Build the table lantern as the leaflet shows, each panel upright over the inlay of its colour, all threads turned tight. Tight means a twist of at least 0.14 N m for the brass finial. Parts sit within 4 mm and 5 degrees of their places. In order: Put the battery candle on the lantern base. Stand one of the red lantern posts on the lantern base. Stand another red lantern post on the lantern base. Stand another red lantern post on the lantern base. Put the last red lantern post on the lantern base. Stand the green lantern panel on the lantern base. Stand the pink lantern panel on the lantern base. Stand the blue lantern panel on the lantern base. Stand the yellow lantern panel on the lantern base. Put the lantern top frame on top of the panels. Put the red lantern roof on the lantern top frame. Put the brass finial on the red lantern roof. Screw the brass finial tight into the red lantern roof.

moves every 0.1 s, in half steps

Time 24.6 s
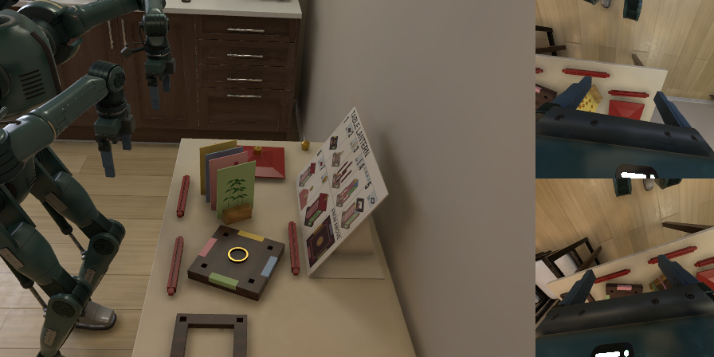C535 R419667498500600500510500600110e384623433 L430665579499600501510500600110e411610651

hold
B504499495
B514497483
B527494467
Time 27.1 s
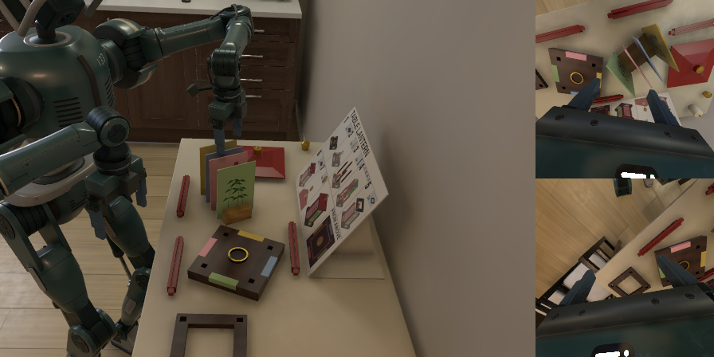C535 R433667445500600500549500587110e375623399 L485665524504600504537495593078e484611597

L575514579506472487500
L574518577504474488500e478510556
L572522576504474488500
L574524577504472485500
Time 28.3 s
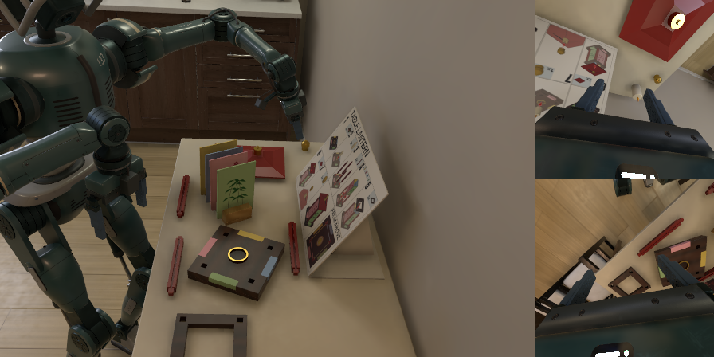C535 R433667445500600500549500587110e375623399 L532682573527594519476487596070e473621622

L568532575500476484500
L568536572498476483500
L567540569498476483500
L567544567498478483500
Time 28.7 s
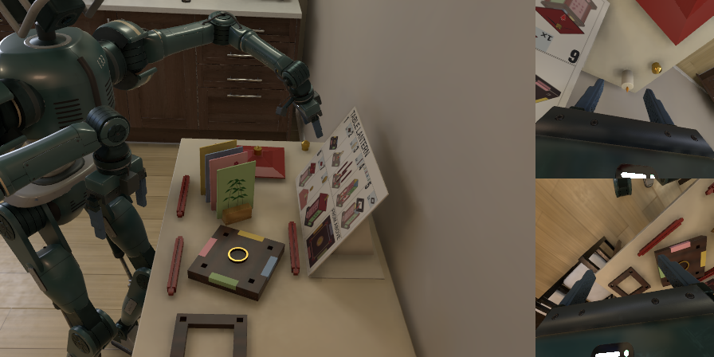C535 R433667445500600500549500587110e375624399 L545689587533591523460492591070e472624623

L564544561498480483500
L557542554498482486500
L547536543499486489500
L533526529499490492500
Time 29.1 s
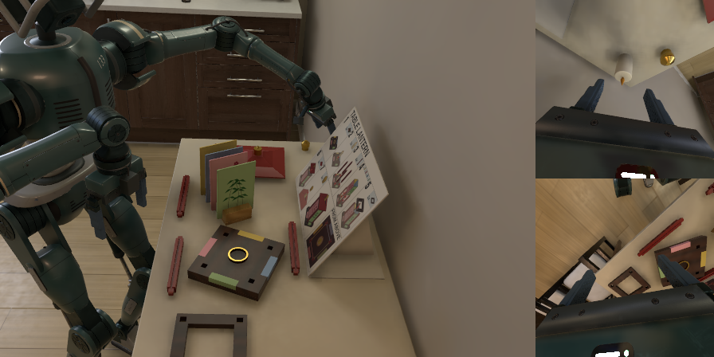C535 R433667445500600500549500587110e375624399 L559699601540587528445498584070e475628620

L520516513498494493500
L509506505
hold
hold
hold
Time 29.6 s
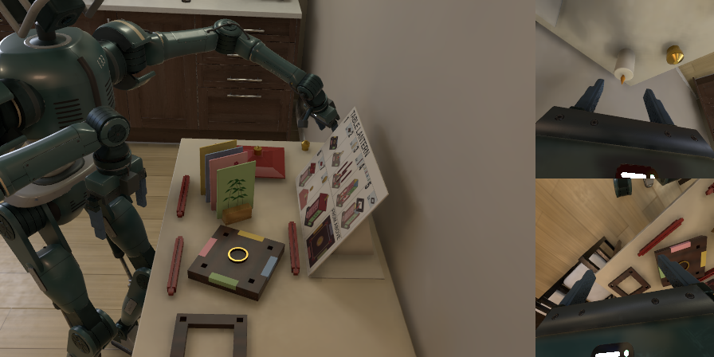C535 R433667445500600500549500587110e375624399 L562701603541586528443500582070e475629619

hold
L503508497
L505518497
L510532498
L513540503
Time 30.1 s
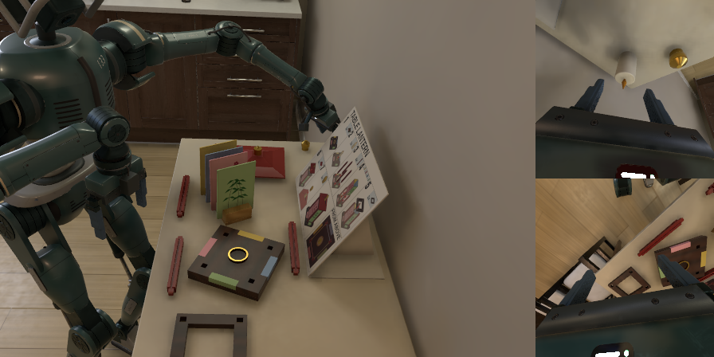C535 R433667445500600500549500587110e375624399 L563705603541587528443500582070e477630617

L515544507
L514544508
L512540507
L512532507
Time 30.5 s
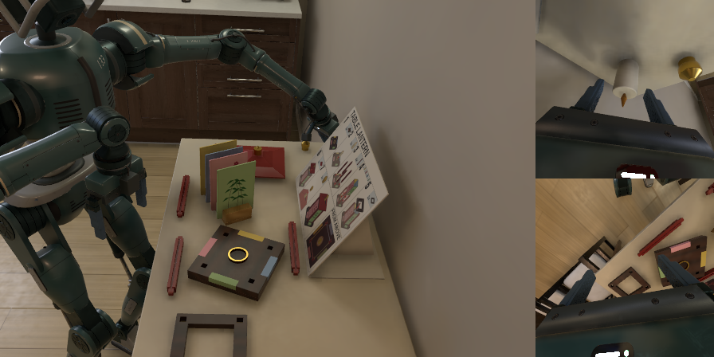C535 R433667445500600500549500587110e375624399 L566714605541587529443500582070e479635612

L509522505
L505514504
hold
hold
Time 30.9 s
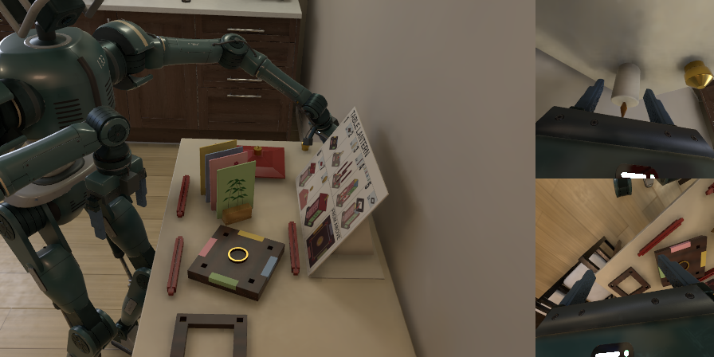C535 R433667445500600500549500587110e375624399 L568718605541587528443500582070e480637610

L500500500502500501460
L500500500502500501460
L500500500500500500460
L499500502500500500460
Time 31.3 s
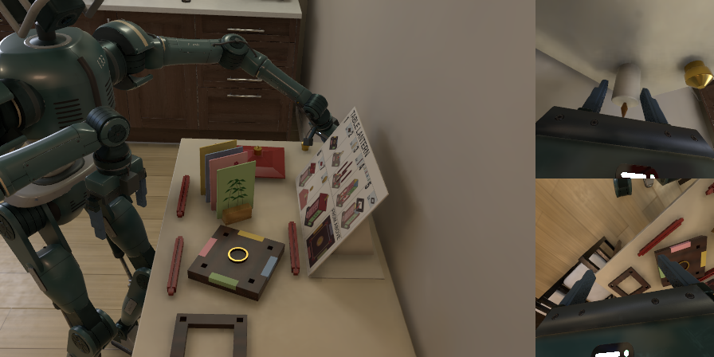C535 R433667445500600500549500587110e375624399 L568718605541587529443500582052e481637609

L499500502500500500460
L500500500500500500460
L500500500500498500490
L500500500500500500490
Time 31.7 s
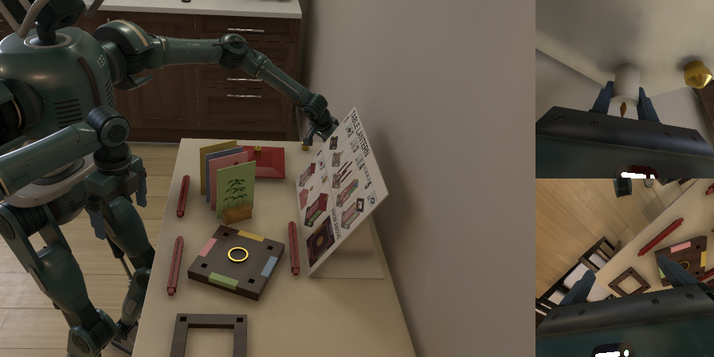C535 R433667445500600500549500587110e375624399 L567718605541587529443500582039e481637609

L500500500500500500490
hold
hold
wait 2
L500488500
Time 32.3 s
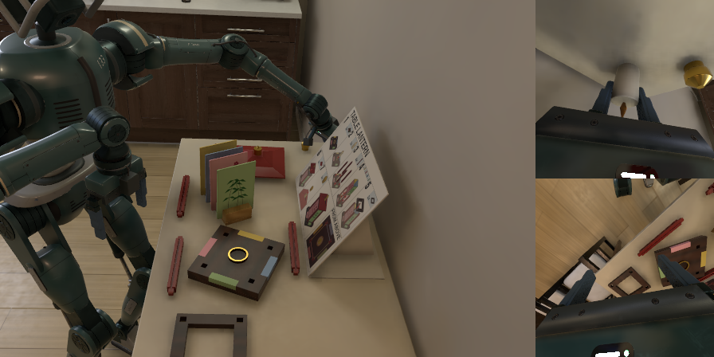C535 R433667445500600500549500587110e375624399 L567718605541587529443500582038e481637609

L498474499
L493456492e492472517
L487442482e491464521
L469438465497502500500
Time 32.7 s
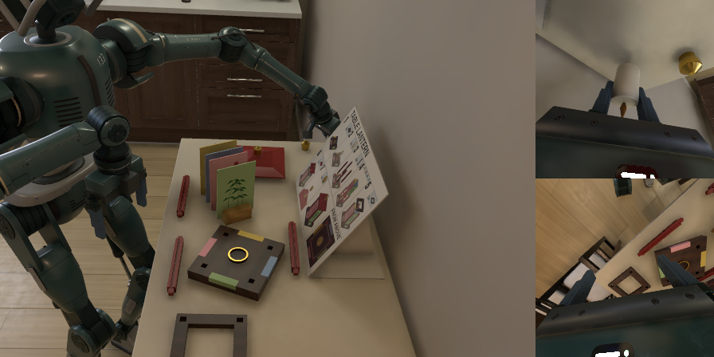C535 R434667445500600500549500587110e375623399 L566709603541586529443500582038e479632613

L452442448496504502500
L444440439
L442442435497502503500
L445446428496504502500
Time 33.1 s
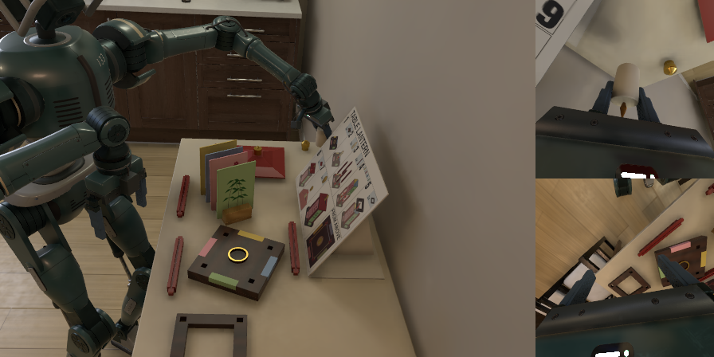C535 R433667445500600500549500587110e375623399 L555696591541587526445501583038e475626620

L451450424
L460462416500502500500
L468474405500502500500
L472490401501502498500e530490453
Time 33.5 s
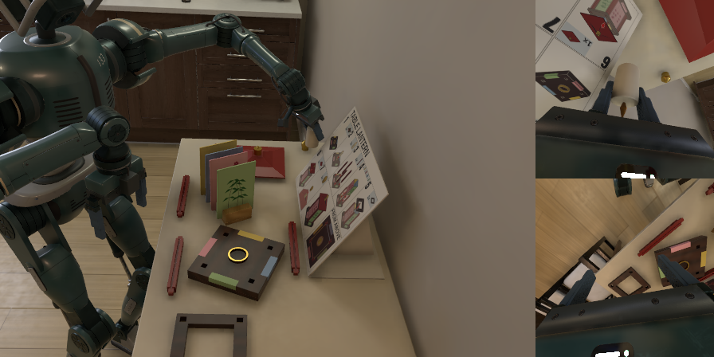C535 R433667445500600500549500587110e375623399 L545687573542588524446502584038e476624617

L473502399501500498500e535492441
L472510401e534496435
L468516400e532498431
L462516403502500501500
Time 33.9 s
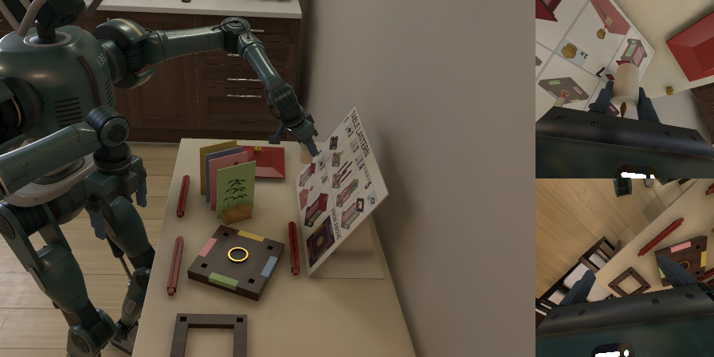C535 R433667445500600500549500587110e375623399 L539689552542587525446502584038e484623603

L460514403
L457510407502500501500
L454508407502500501500
L451506407
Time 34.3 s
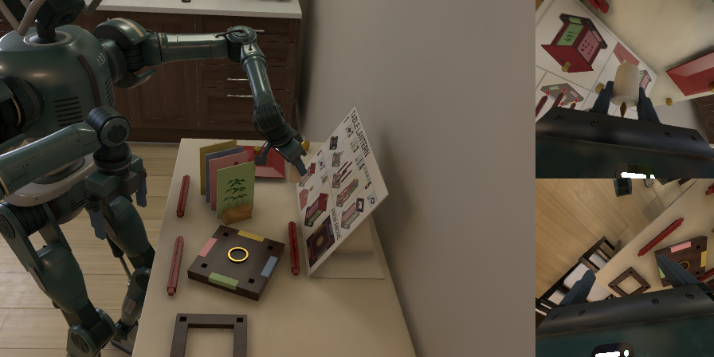C535 R433667445500600500549500587110e375623399 L530691531542587527446500584038e488624587

L449508407
L449510410
L449512410499502502500
L448516412
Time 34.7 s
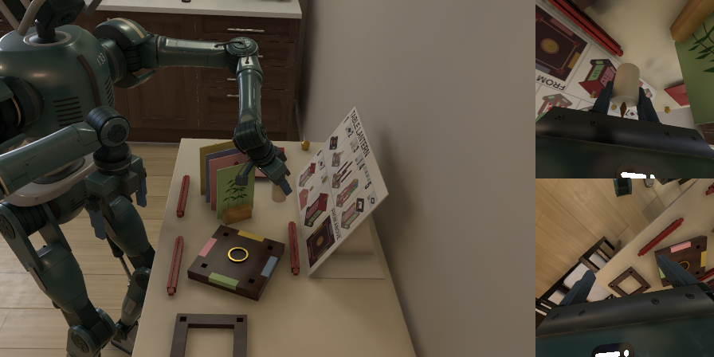C535 R433667445500600500549500587110e375623399 L518693512542587527446500584038e489626569

L448520412500502500500
L451522411
L451524411
L449524413498502499500
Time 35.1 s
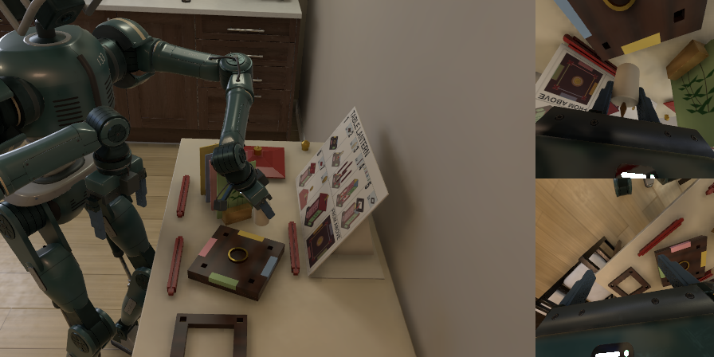C535 R433667445500600500549500587110e375623399 L509698495542587527447499585038e485630550

L450524419
L458520428
L464518440499502502500
L476512460
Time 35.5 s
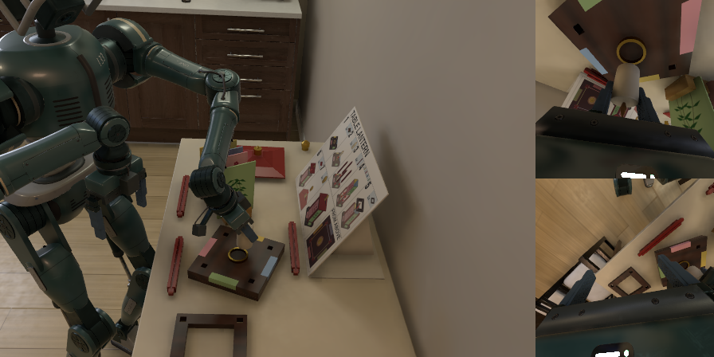C535 R433667444500600500549500587110e375623399 L498703477542587526448500585038e478635535

L484508475
L494504488
hold
hold
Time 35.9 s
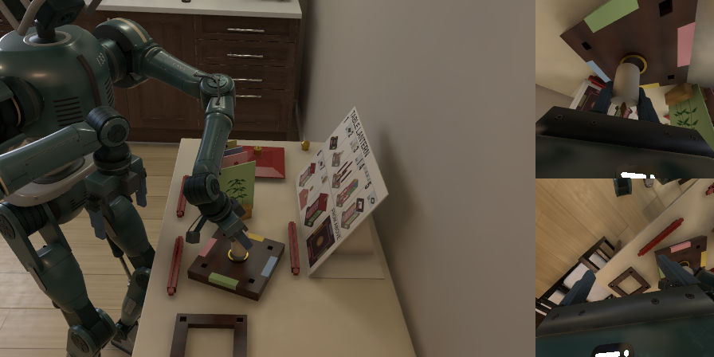C535 R433667445500600500549500587110e375623399 L496704473542587525448500586038e476636532

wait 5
L499500502
L500504503
L499506504
L498508506
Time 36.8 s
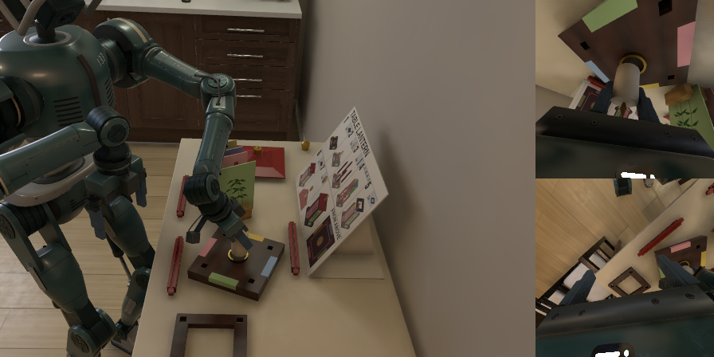C535 R433667445500600500549500587110e375623399 L496705474542587525448500586038e476636532

L498508506
L498508506502500501500
L499508504
L500510503
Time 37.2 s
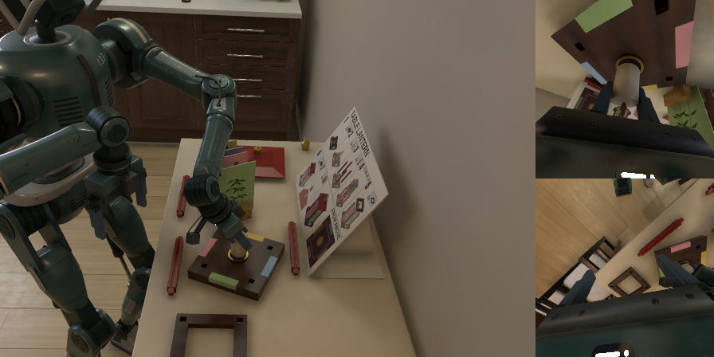C535 R433667445500600500549500587110e375623399 L495706475542587526448499586038e477637533

L499510502
L499510502
L500510500
L500510500
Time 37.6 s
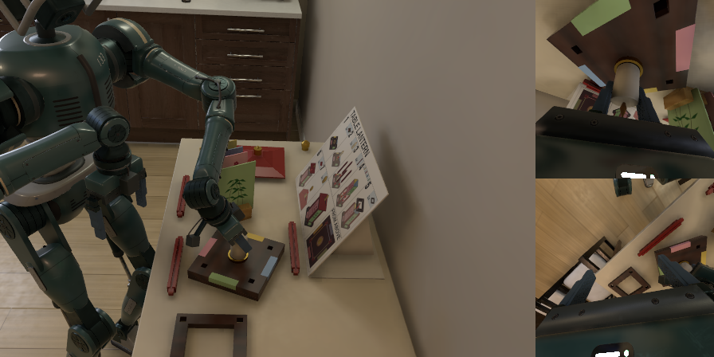C535 R433667445500600500549500587110e375623399 L495708475542587526448499586038e476638533

L500510500
L500508500
hold
L502506501
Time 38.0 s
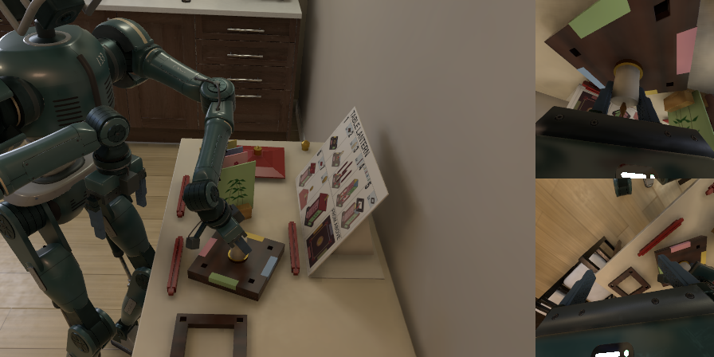C535 R433667445500600500549500587110e375623399 L495710475542587526448499586038e476639532

hold
L500500500
hold
hold
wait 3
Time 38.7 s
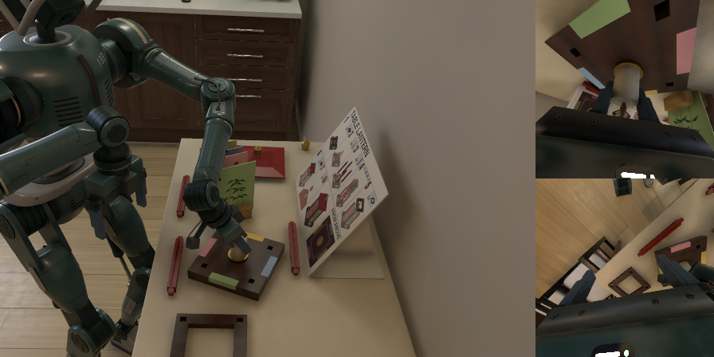C535 R433667445500600500549500587110e375623399 L495710475542587526448499586038e476639532

R492500514 L500500503500500500517
R482500532
R471500551 L497490497
R464502561 L491476492
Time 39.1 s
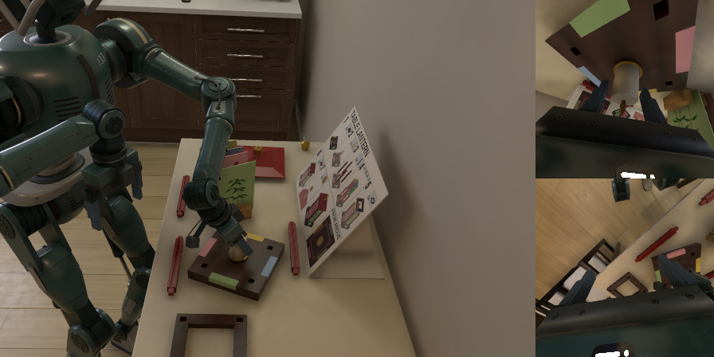C535 R430667451500600500549500587110e377623399 L495709475542587526448499586055e476638532

R470502550 L483456489
R481502531 L479442488
R492500514 L482440491497498500500
L490448497492492501490
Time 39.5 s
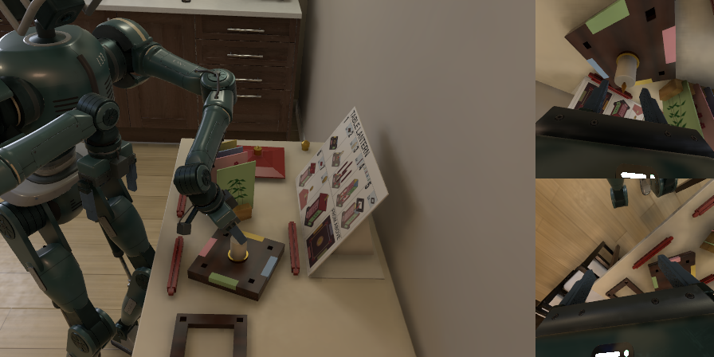C535 R425667459500600500549500587110e380623400 L491697473541588525447501585055e477632532

R500500500 L516470513479482504500
L537492527467474509500
L551512536460468511500
L557522538456464513500
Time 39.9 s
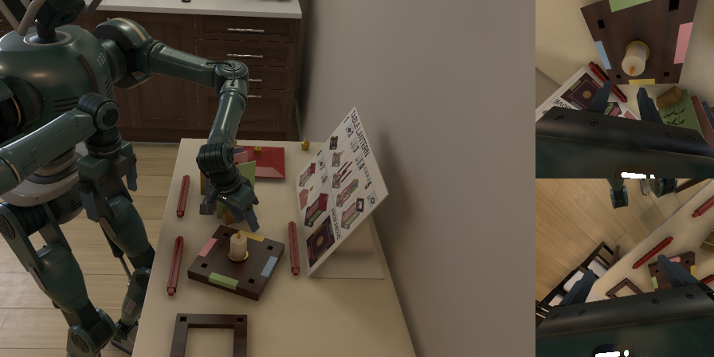C535 R426667459500600500549500587110e380623400 L499696479532594509431516570045e484632545

L558526539456462516500
L559524542459462519500
L557522541461462520500
L556518539462462521500
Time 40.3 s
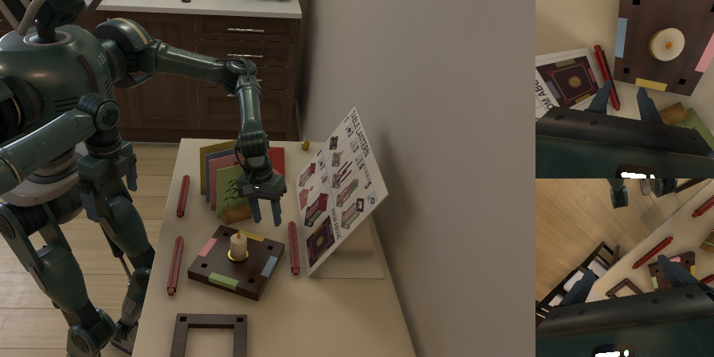C535 R426667459500600500549500587110e380623400 L512701487518597487411522540045e488638566

L557516541464462525500
L554518538465464528500
L551522536467464528500
L546526532470466527500
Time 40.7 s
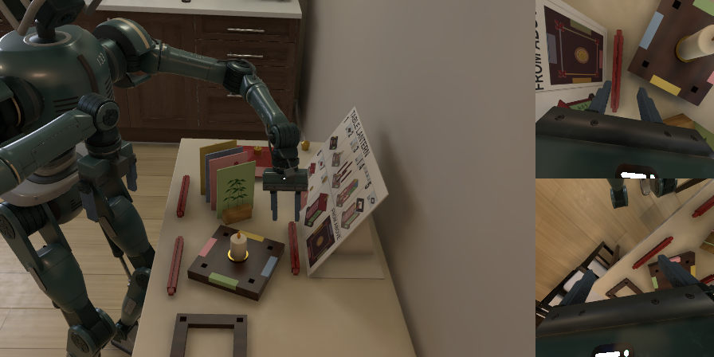C535 R426667459500600500549500587110e380623400 L523705495505594466401509510045e487644580

L534522522478476521500
L520514513487486513500
L508506506492492507500
hold
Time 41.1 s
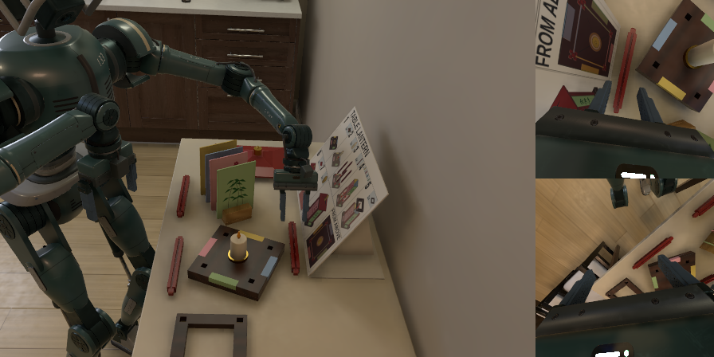C535 R426667458500600500549500587110e380623400 L527708498500590457400500499045e486648584

L500500500500500500500
hold
hold
hold
L500508497
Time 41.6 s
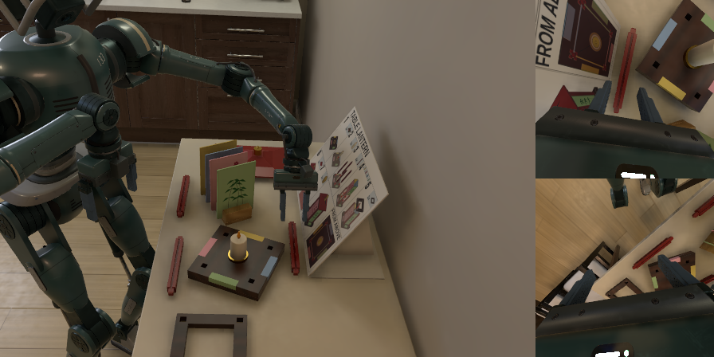C535 R426667459500600500549500587110e380623400 L527708498500591458400500499045e486648584

L501516493
L502528488
L503538487502502501500
L503544487
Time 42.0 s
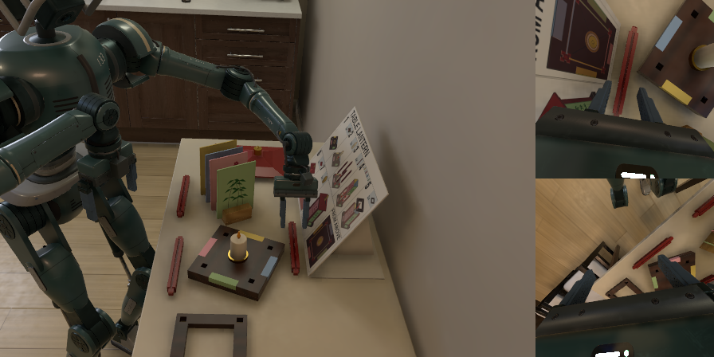C535 R426667459500600500549500587110e380623400 L527713496500591458400500500045e486650580

L503544487499500502500
L502538488
L500532490
L501522493
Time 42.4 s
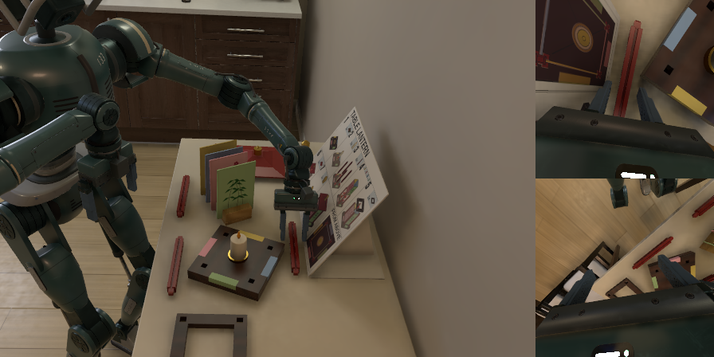C535 R425667459500600500549500587110e380623400 L527721493499590457400499500045e484654575

L500518497
L501516498502500501460
L500514500502500501460
L500508500500500500460
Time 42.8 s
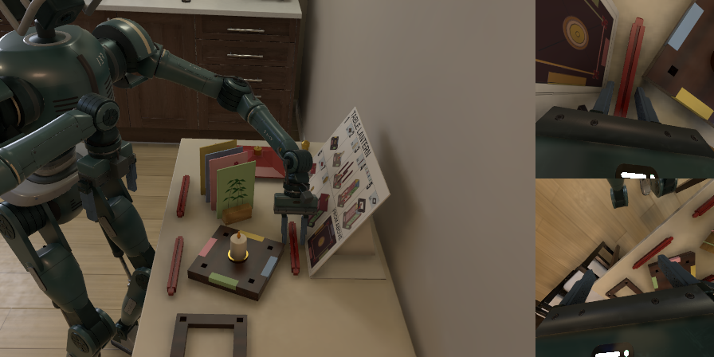C535 R426667458500600500549500587110e380623400 L528724493499591458400499500033e484655574

L498498499500500500467
hold
hold
hold
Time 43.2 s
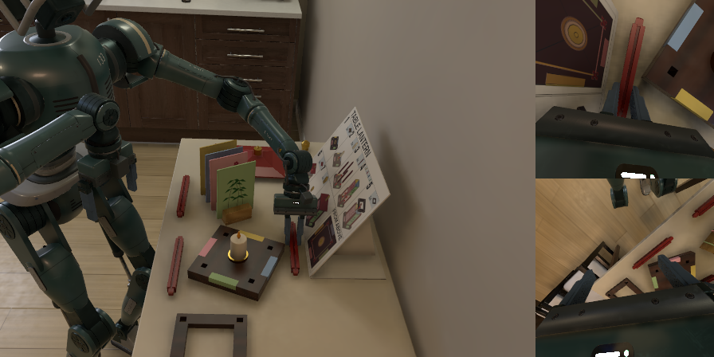C535 R426667458500600500549500587110e380623400 L527723493499591458400499500019e484655574

hold
L502486501
L500472500
L498454499497496503500
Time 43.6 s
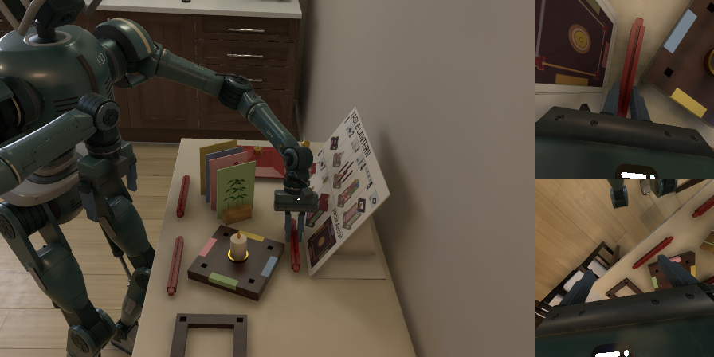C535 R426667458500600500549500587110e380623400 L527721493499591458400499500019e485654575

L495442493497488507500
L490442484493474518500
L483448476490462528500
L481456472490456535500
